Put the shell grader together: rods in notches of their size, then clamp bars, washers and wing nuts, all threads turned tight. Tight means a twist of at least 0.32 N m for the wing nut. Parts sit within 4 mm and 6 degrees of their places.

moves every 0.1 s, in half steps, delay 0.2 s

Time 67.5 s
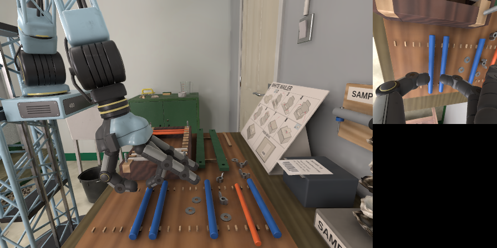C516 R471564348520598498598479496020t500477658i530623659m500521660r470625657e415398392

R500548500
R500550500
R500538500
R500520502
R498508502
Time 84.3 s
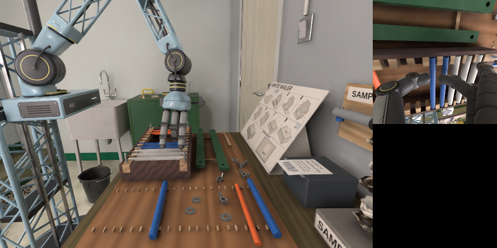C516 R489560420492598481489480403017t500478658i530606671m500518660r470602673e439399469

R567474390504564496500i500508493r500510493
R570488382502562496500i500506495r500506495
R569498378502558496500
R569508378502554496500r500503498
R567512376499552494500r500505496
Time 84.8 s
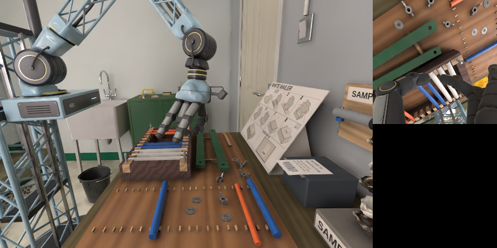C516 R502551400488599489444484419020t500477658i530622659m500521660r470623658e448406459

R565518376499552494500r500503497
R565522378499552492500
R565528378497556492500
R564534381497558494500r500503497
R561538391497554494500
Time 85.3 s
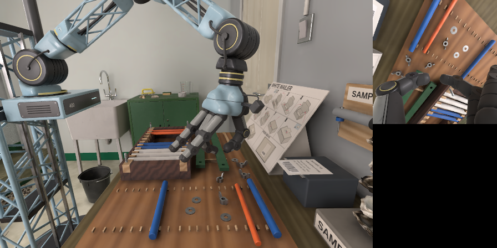C516 R522554366487599497410487459021t500477658i530624657m500521660r470623659e464426441

R552538402497546494500
R539530428497532494500
R525522455498518496500
R512510481
R503504494
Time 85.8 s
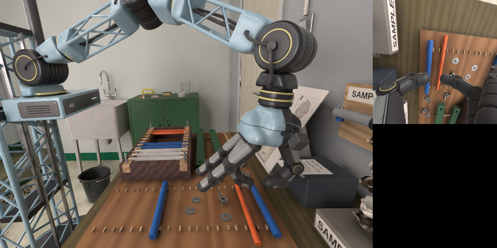C516 R537563341489599500401489501021t500477658i530624657m500521660r470622659e472451420

hold
R500500500500500498500
hold
R501504508501500506500
R502508516499500512500
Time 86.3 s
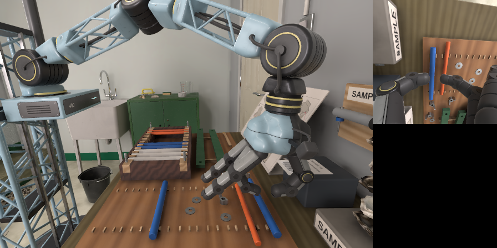C516 R538564338491600500401491504021t500477658i530624657m500521660r470622659e472454417

R506524517499500514500
R506534515499500512500
R501544510501500508500
R500542504
R500532502
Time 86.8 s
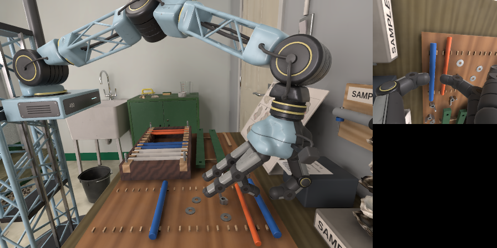C516 R539568341482598500402483504021t500477658i530624657m500521660r470622659e475461418

R500520500
R500508500
hold
Rt500501500m500499500r500502498
Rt500505500m500495500
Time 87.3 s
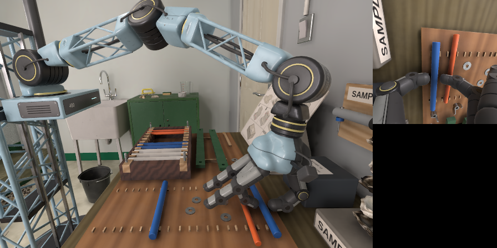C516 R539575342481598500402481504021t500477658i530624657m500521660r470622659e476466417

hold
Rt500504500m500495500r500503497
Rt500504500m500495500
Rm500495500
Rt500500499m500495500
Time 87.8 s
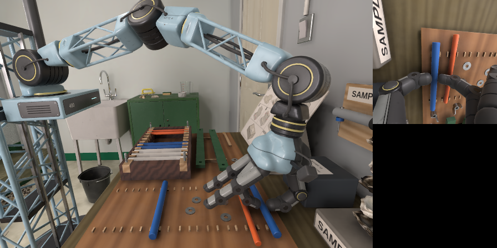C516 R539575341481598500402481504011t500481658i530624657m500516660r470621660e476466417

Rt500500499m500498499r500503497
Rt500502498i500496503m500496497r500499500
Ri500492506r500496503
Rt500504498i500492506m500495497r500495504
Ri500492506r500497502
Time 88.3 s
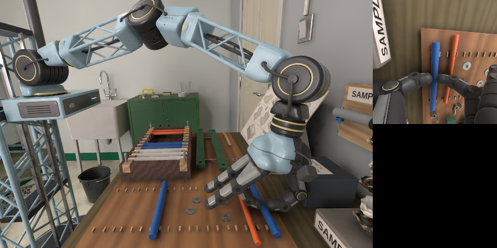C516 R539575341481598500402481504008t500482658i530622660m500513660r470618663e476465417

Ri500492506r500499501
Ri500492505
Ri500492505r500501499
Ri500492505
R500494500i500492504
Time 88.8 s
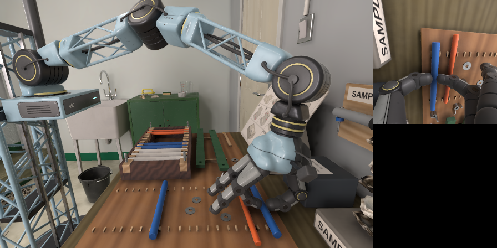C516 R539575341481598500402481504008t500482658i530610668m500513660r470611669e476466417

R500484500
R500464500
R498444500500498500500
R497422506500494502500
R493406513500488502500
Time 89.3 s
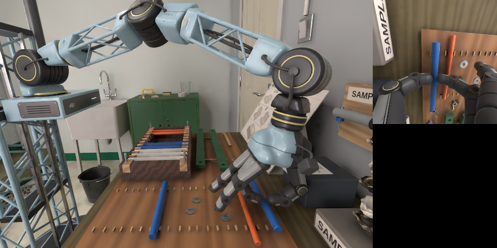C516 R539570341481598500402481504008t500482658i530600673m500513660r470606671e475464417

R483396530500472502500
R469394548500458502500
R457406571500450502500
R447426584500448502500
R438452599498446502500
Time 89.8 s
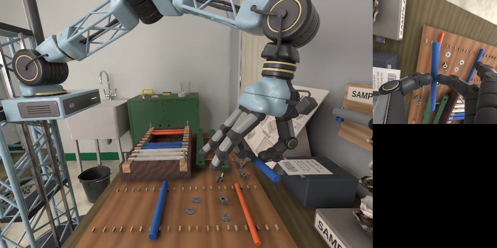C516 R534546348481598496404481482008t500482658i530600673m500513660r470606671e471444426

R429470610498444504500
R424490619498446504500
R422504619498448504500
R424518619498450504500
R424526619500450504500
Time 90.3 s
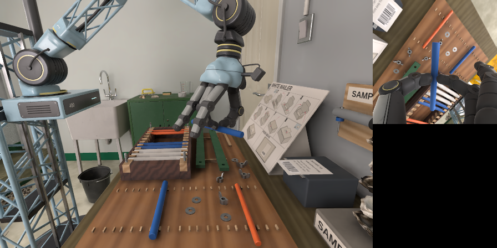C516 R517538374485598486423479440008t500482658i530600673m500513660r470606671e456415450

R426534616500452502500
R426538615500452502500
R426542615498450502500
R428544614498446502500
R431542606498448502500
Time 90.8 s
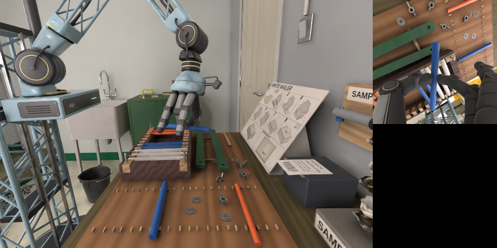C516 R497546403491597479457478413008t500482658i530600673m500513660r470606671e440399466

R436538597500452502500
R450528576500466502500
R465518550500480502500
R485508526
R495502509502498500500
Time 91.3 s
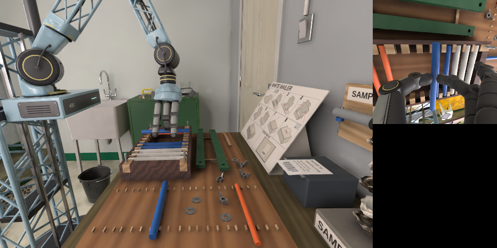C516 R482555427499597475494475403008t500482658i530600673m500513660r470606671e429392477

hold
hold
R500508500
R500518502
R500528500500500502500
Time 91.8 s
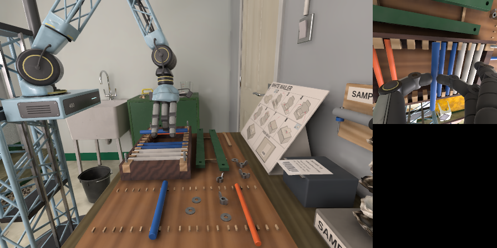C516 R480556429500597476496476403008t500482658i530600673m500513660r470606671e427392478

R500532500
R500532498
R500528500t500502499m500496498r500503498
R500522500t500501500m500499500r500501499
R500514500t500499500m500501500r500501500
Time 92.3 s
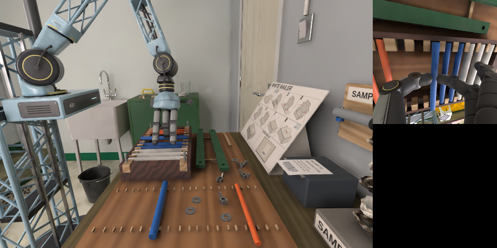C516 R480563429499597476496476403008t500482658i530600673m500513660r470606671e433396478

R500506500
Rt500498500m500502500r500502499
Rr500501500
Rt500496500i500505498m500505500r500503498
Rt500497500i500513493r500510493
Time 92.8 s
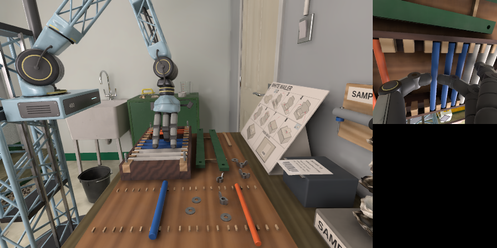C516 R480566429499597476496476403010t500481658i530600673m500515660r470607671e436398478

Rt500499500i500515491r500507495
Ri500516489r500513490
R500496500i500512491
R500488502i500509493r500509493
R500474504500498500500r500508493
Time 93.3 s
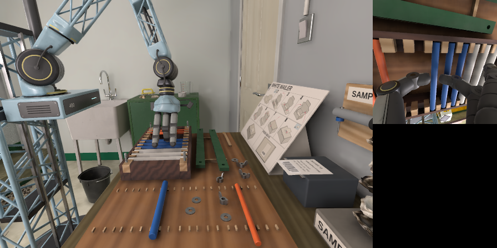C516 R480566429499597476496476403017t500479658i530618663m500519660r470615665e436398478

R500460504500494500500r500505495
R501458490500480500500r500503497
R499466470502464500500t500499500
R498478448502454502500t500498500m500502500
R499488434504450502500e488480427
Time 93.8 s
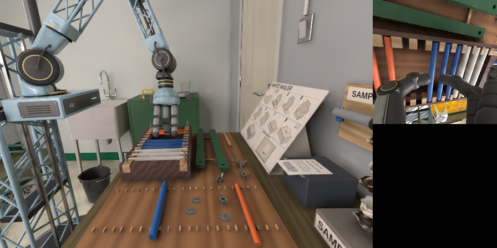C516 R481558428502597476505476403017t500479658i530624657m500519660r470624657e430393477

R500494428504452500500e494486424
R498498426502456500500e496490422
R496498426502460500500e496494422
R498500428502464500500i500500499e494496424
R498500428502464500500e494498422
